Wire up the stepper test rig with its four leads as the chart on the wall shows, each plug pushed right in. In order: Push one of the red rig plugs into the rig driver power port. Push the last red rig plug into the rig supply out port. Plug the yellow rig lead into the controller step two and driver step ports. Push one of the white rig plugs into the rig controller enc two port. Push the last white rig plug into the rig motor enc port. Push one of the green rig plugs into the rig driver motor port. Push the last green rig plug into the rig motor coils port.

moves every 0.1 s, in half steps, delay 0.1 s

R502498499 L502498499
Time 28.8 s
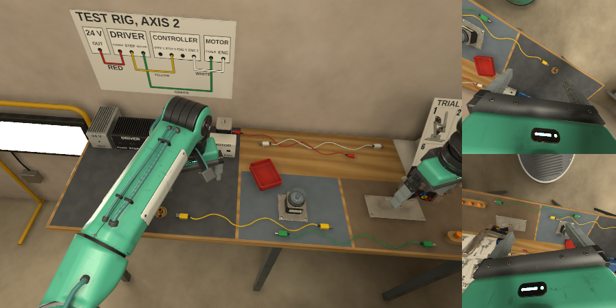C552 R610634326500600501404500471110e701593332 L484648343500600500404500471110e452607256

B501502500
B503506500
B507512501
B511519501
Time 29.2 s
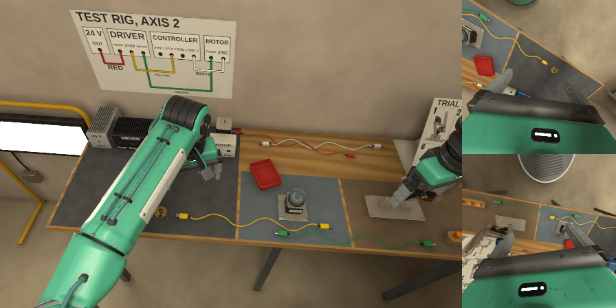C552 R609634326500600501404500471110e700593332 L483648343500600500404500471110e451607256

B514526502
B517531502
B520537502
B523542502
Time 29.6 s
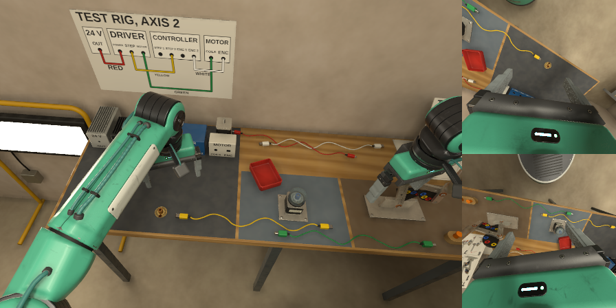C552 R595634329500600501404500471110e688593335 L469648346500600500404500471110e439607258

B525547503
B528551504
B530554504
B531557503
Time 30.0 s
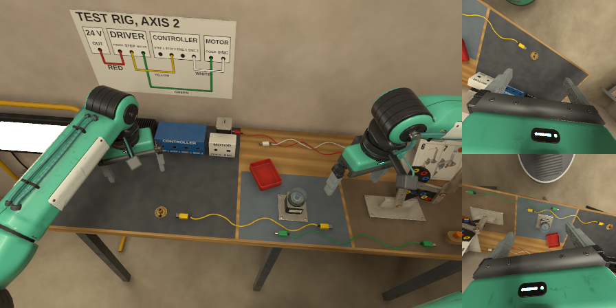C552 R571634334500600501405500470110e666593340 L445648349500600500405500470110e417607261

B533561503
B534564504
B535565505
B536566504
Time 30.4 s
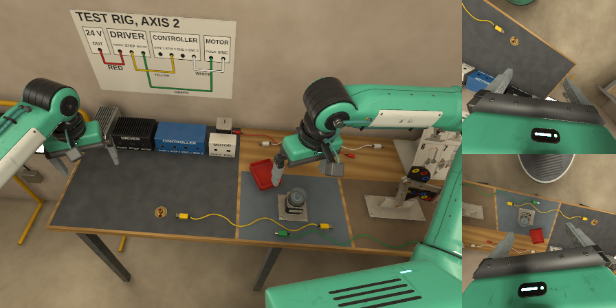C552 R541634339500600501405500469110e636593347 L415648353500600500405500469110e389607265

R498500497 B535564504
B535564504
B535564504
B534562504
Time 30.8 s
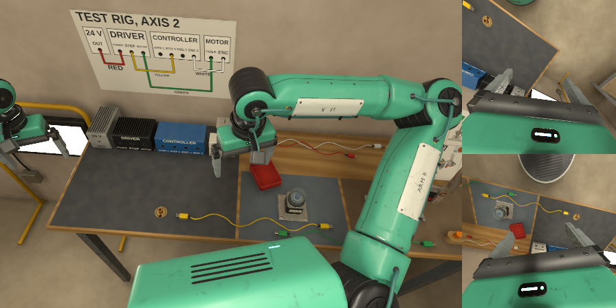C552 R509634345500600501405500468110e604593354 L383648358500600500405500468110e357607269

B532559504
B530556504
B529553503
R503498498 B526548503
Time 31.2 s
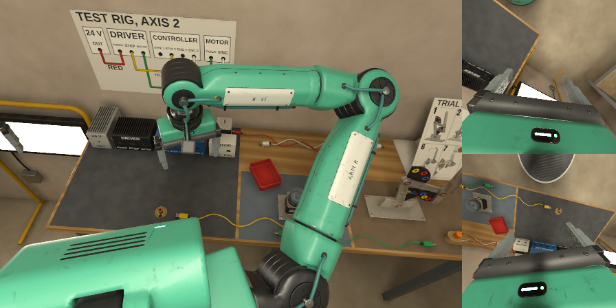C552 R479635350500600501406500466110e574593360 L353648361501600500406500467110e328607272

B524545503
B521539502
B518533502
B516528502
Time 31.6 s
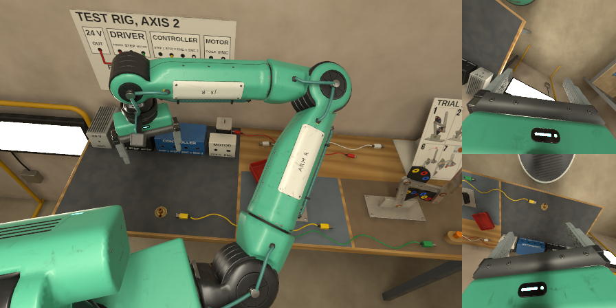C552 R460634353500600501406501466110e552593364 L333648363501600500406501466110e307607275

L505496497 B512522501
B508516501
B505509501
hold
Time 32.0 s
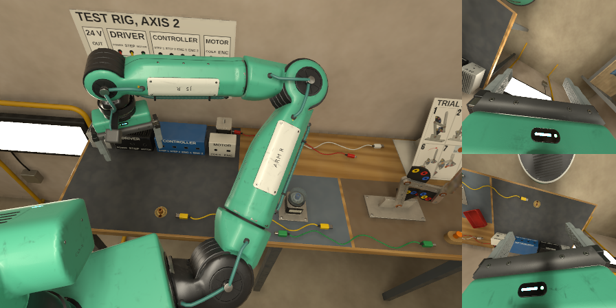C552 R448634354500600501406500465110e540593366 L321648364501600500406500466110e295607275

hold
hold
hold
hold
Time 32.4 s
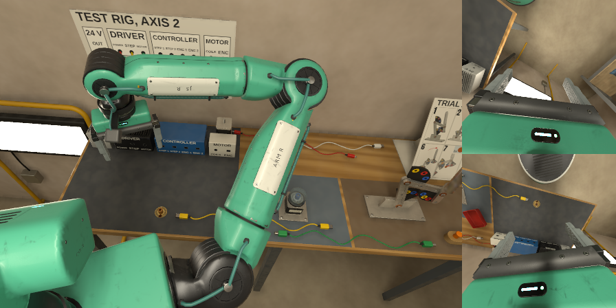C552 R449634355500600501406500465110e539593366 L322648364500600500406500466110e294607276

hold
L504498500
L512496505503496498500
L518496510507492496500
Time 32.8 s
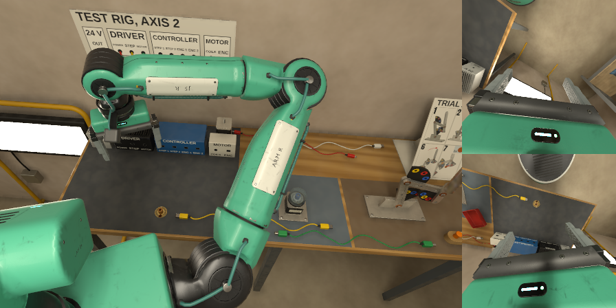C552 R448634355500600501406500465110e539593366 L322648364501600500406501465110e294607276

L524496516509490495500
L529496522511488491500
L540494528515484489500
L546490531517480485500
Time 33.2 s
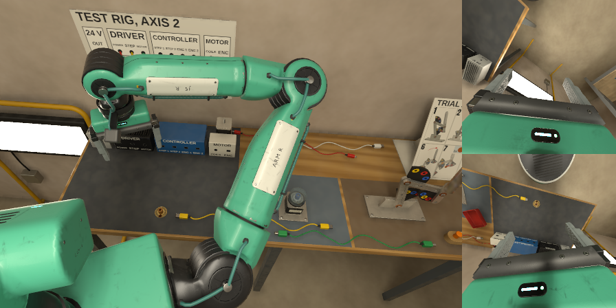C552 R448634355500600501406500465110e539593366 L327648369506600507410508458110e295607277

L554488536518476483500
L560484539517474478500
L568480544519472473500
L575474549523470468500
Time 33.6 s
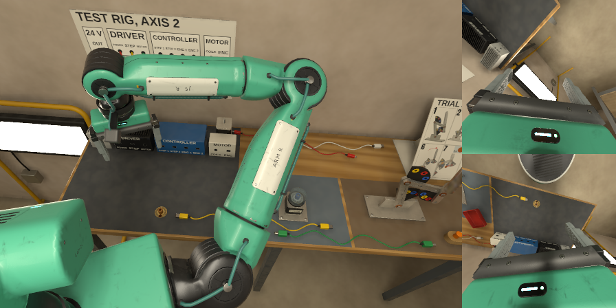C552 R448634355500600501406500465110e539593366 L339645377517596521421526444110e295608279

L580470557526468466500
L580468565530474468500
L568470576536484479500e512502528
L549478587546498496500e514498529
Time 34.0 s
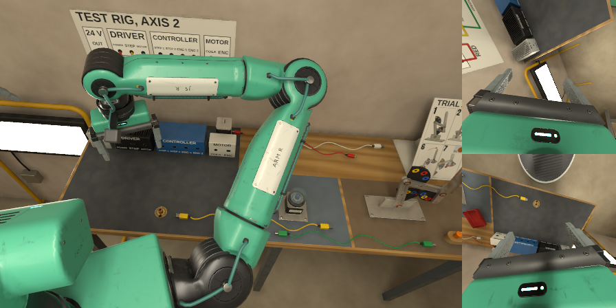C552 R448634355500600501406500465110e539593366 L355639390531584544442553438110e296610283

L535484595560516518500e517496532
L526488596567530542500e518498534
L529484589572538555500e523490535
L543482577571546562500e524488532
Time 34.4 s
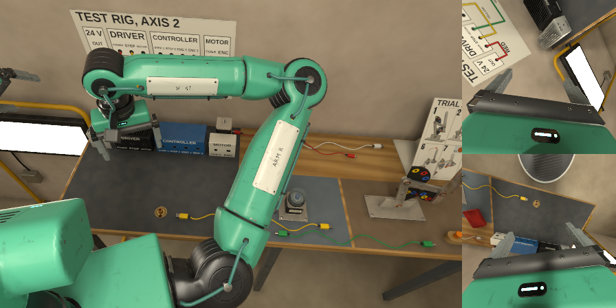C552 R448634355500600501406500465110e539593366 L362636410527564572426561473110e300609290

L560478562573552569500e525490534
L579482544573560573500e526490536
L597490522570566572500e527490535
L610500502570572575500e529488534
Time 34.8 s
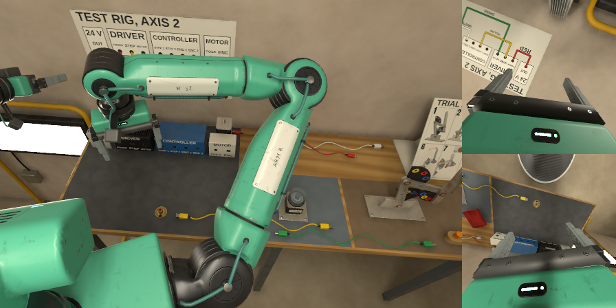C552 R448634355500600501406500465110e539593366 L376633423535536587406517530110e305606296

L617512478568574576500e529492534
L618520456570578575500e527492530
L610518438569578571500e521498525
L595510425571578565500e514504520
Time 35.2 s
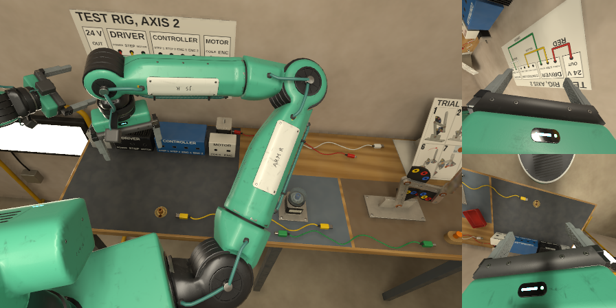C552 R448634355500600501406500465110e539593366 L400636417565522573445448565110e310604303

L583504416572578560500
L564504411572576555500
L547514410571576553500e501514509
L529526411570574552500e498518508
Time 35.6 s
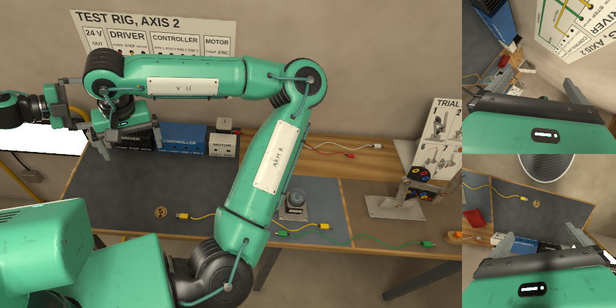C552 R448634355500600501406500465110e539593366 L417637400588525541510408537110e312604305

L511540417564572550500e500514507
L497546423562572550500e500512507
L479554433557570550500e501514509
L463556445553566550500e500514507
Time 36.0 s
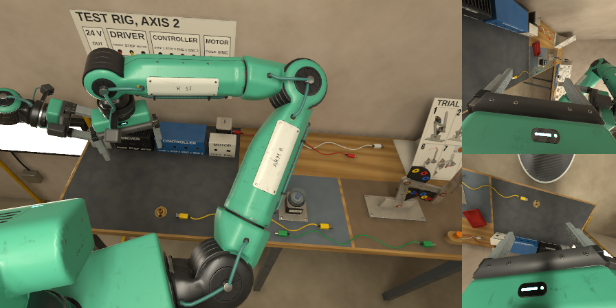C552 R448634355500600501406500465110e539593366 L419647383588547510548416476110e312606306

L451556457547562549500e501512506
L444552468542560547500e502510508
L436546477535556547500e502508508
L432540487532552546500e502508508
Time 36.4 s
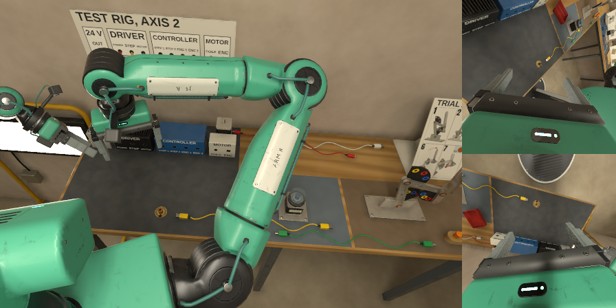C552 R448634355500600501406500465110e539593366 L408659375566575495550451429110e311608306

L429534493528546544500e501510506
L430526499522542541500e501510506
L432518503518538538500e504506507
L436512505515532538500e503504505
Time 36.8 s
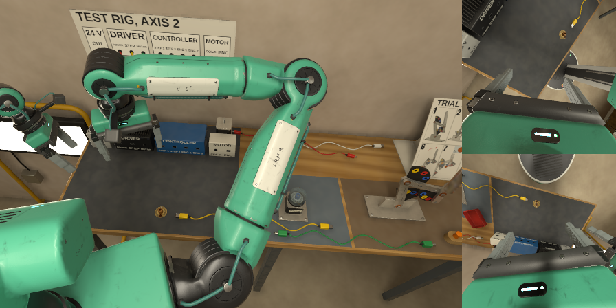C552 R448634355500600501406500465110e539593366 L393666374538592493533480408110e311610307

L440506505513528534500e503504505
L446502506510524529500e501508506
L453500507508520525500e500508504
L460498507506516522500e503504505
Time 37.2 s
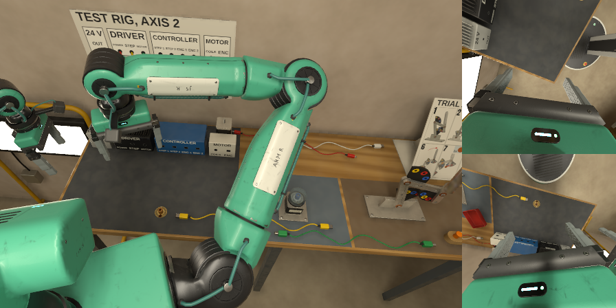C552 R448634355500600501406500465110e539593366 L381668376514599497517495402110e311611307

L468496505504514519500e503504505
L476494503504510514500e502502503
L484496500503506510500e502502503
L491498501
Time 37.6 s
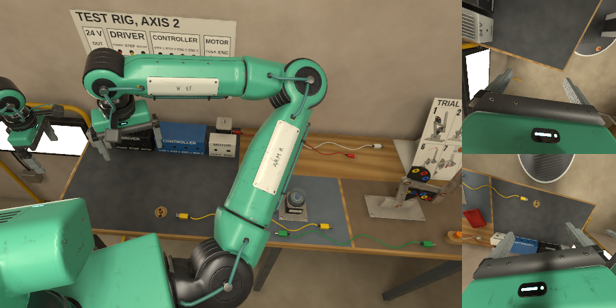C552 R448634355500600501406500465110e539593366 L374668377502600499509499400110e311611308

L497498499
hold
L501498497
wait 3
L501498497
L500496496
hold
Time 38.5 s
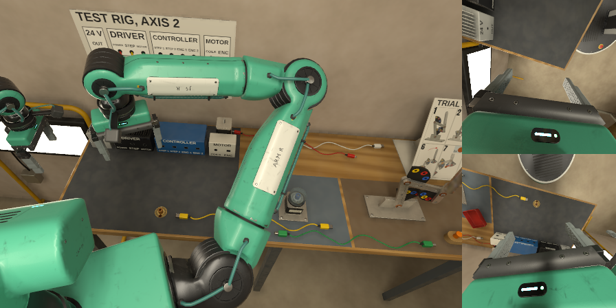C552 R448634355500600501406500465110e539593366 L374668377501600500508500400110e311611308

L501498497
hold
R501498497500500500460 L501500497501500502460
R512502500500504500460 L508502498501500502460
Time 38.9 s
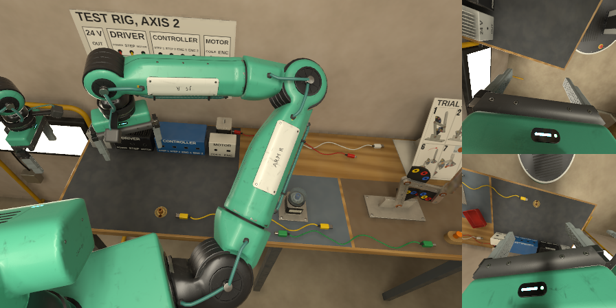C552 R448634355500600501406500465110e539593366 L374667377500600500508500400108e311611307

R526506505500508500460 L517506497500500500460
R554514517498518501460 L532512495498500501460
R578524526498528501464e577540478 L545518494498500501464
R600530532500534500500e593548464 L546518496
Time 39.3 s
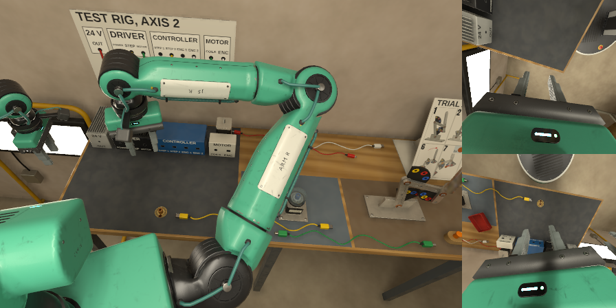C552 R456637357500600500403500474031e545596365 L378670376500600500508500400030e313612309

R614532535501538497500e599558456 L533514497
R617534538501542497500e600568448 L517506497
R616534539500542500500e596574442 L505502497502500499500
R618536539500542500500e587574435
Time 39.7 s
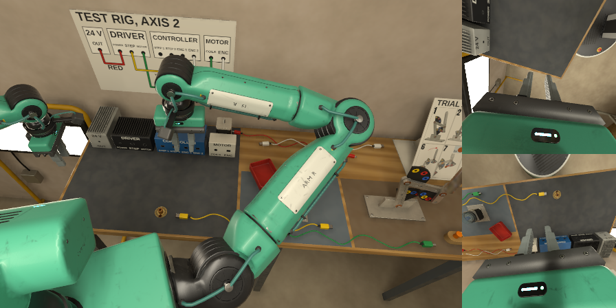C552 R480644365500600500400500503026e566608355 L384672376499600499508499400026e316612313

R617536538501542497500
R617534538501542497500
R618534539501542497500
R617534538501542497500
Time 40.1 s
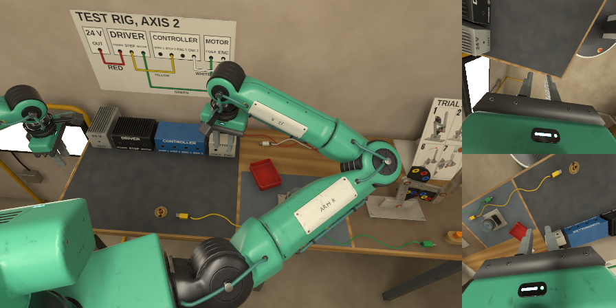C552 R502651373499600499404499530026e584625340 L385672376500600500508500400026e316612313

R617534538501542497500
R618534539501542497500
R616534539501540497500
R616534539501542497500
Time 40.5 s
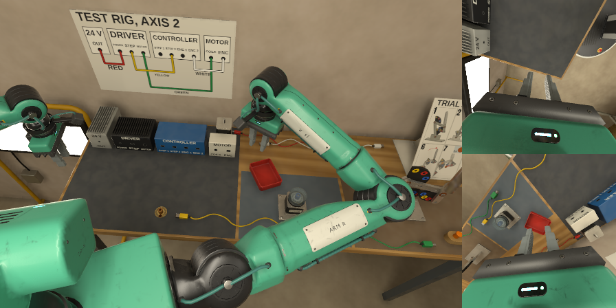C552 R529660382499600499420500560026e593638326 L385672376500600500508500400026e316612313

R618534539502542499500e513536455
R618534539503542498500e509532467
R618534539502542496500
R618534539501542497500
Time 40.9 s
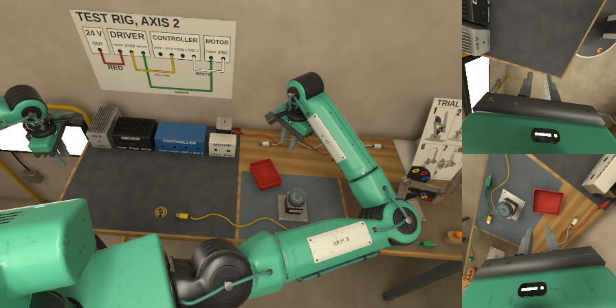C552 R551667390499600500439500579026e596646316 L384672376500600500508500400026e316612313

R618534539501542497500
R617534540501542497500
R617532540502542496500
R617532540503542498500e496496514
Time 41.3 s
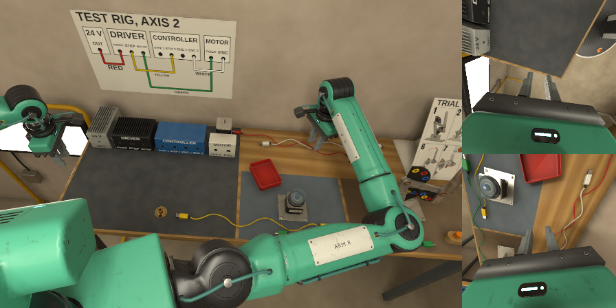C552 R579676399499600499470501595026e597648312 L384672376500600500508500400026e316612313

R617532540503542498500e494494525
R618532542501542497500
R615532542502540496500
R611536539502538496500
